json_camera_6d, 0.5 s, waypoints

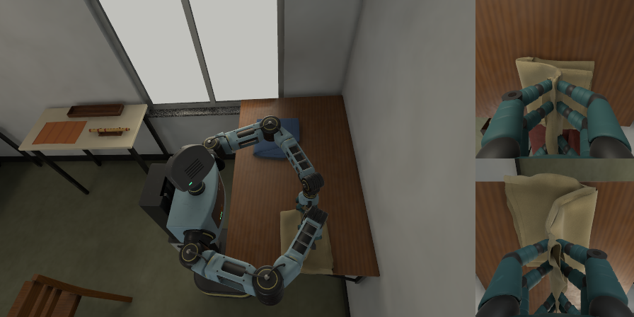R 308 333 1172, 9 53 84, -99 -2 12, 1, tips 18 -10 128, 19 7 127, -19 7 127, -19 -8 128. L 315 230 1245, 7 62 78, 99 3 -10, 3, tips 18 10 128, 19 -10 129, -19 -8 128, -19 8 128. Base. Camera 1326, -13 -57 -81
{"right": {"position": [0.308, 0.333, 1.172], "rotation": [-0.078, 0.846, -0.528, -0.993, -0.019, 0.116], "gripper": 0.001, "thumb": [0.018, -0.010, 0.128], "index": [0.019, 0.007, 0.127], "middle": [-0.019, 0.007, 0.127], "ring": [-0.019, -0.008, 0.128]}, "left": {"position": [0.315, 0.230, 1.245], "rotation": [0.085, -0.786, 0.612, 0.994, 0.026, -0.105], "gripper": 0.003, "thumb": [0.018, 0.010, 0.128], "index": [0.019, -0.010, 0.129], "middle": [-0.019, -0.008, 0.128], "ring": [-0.019, 0.008, 0.128]}, "base": [0.000, 0.000, 0.000]}

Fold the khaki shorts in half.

{"right": {"position": [0.357, 0.356, 1.201], "rotation": [-0.077, 0.847, -0.526, -0.996, -0.042, 0.079], "gripper": 0.000, "thumb": [0.018, 0.007, 0.119], "index": [0.019, -0.018, 0.111], "middle": [-0.019, -0.017, 0.111], "ring": [-0.019, 0.017, 0.112]}, "left": {"position": [0.361, 0.254, 1.274], "rotation": [0.082, -0.787, 0.611, 0.997, 0.062, -0.054], "gripper": 0.000, "thumb": [0.018, -0.006, 0.120], "index": [0.019, 0.018, 0.112], "middle": [-0.019, 0.018, 0.112], "ring": [-0.019, -0.018, 0.112]}, "base": [0.001, 0.000, 0.000]}
